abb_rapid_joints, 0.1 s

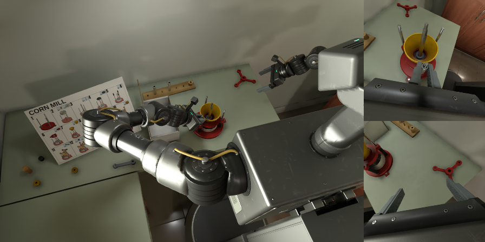R joints 71 50 -100 89 -30 4 -115, 586 -260 136, 31 54 -79, 87 -50 0, 108. L joints 70 45 -110 113 -17 -12 -116, 449 109 143, 19 -68 -71, -97 -26 0, 15. Torso joints 873. Base. Camera -78 373 1128, 47 -15 -87, -27 -96 2
T_ROB_R: MoveAbsJ [70.9,49.7,-100.3,88.8,-29.8,4.2,-114.8], vmax, fine, tool0;
T_ROB_R: g_MoveTo 108.0;
T_ROB_L: MoveAbsJ [69.5,45.0,-109.9,113.5,-17.4,-11.8,-116.1], vmax, fine, tool0;
T_ROB_L: g_MoveTo 14.7;
Set_torso [872.9];
Set_base [0.0,0.0,0.0];

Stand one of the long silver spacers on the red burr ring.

T_ROB_R: MoveAbsJ [70.9,49.7,-100.3,88.7,-29.7,4.3,-114.8], vmax, fine, tool0;
T_ROB_L: MoveAbsJ [69.1,44.8,-109.9,113.0,-17.1,-11.8,-116.5], vmax, fine, tool0;
T_ROB_L: g_MoveTo 6.5;
Set_base [0.1,0.0,0.0];
